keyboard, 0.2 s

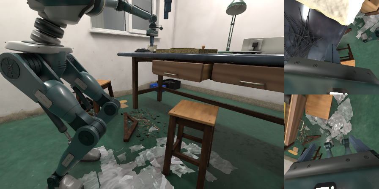R 105 -159 646, 0 100 0, -10 0 -100, 110. L 87 -59 1289, -1 100 1, -65 0 -76, 0. Camera 768, 0 31 95, 100 -1 0

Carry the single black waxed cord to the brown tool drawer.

L> r11 x1
